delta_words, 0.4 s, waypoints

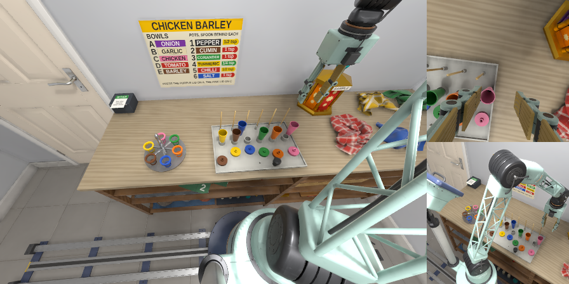R 437 403 536, 0 100 1, 100 -1 7, 64. Base. Camera 635, 0 81 58, 100 0 0

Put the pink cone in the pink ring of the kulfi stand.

R left 19 down 94 near 38 tipnear 1
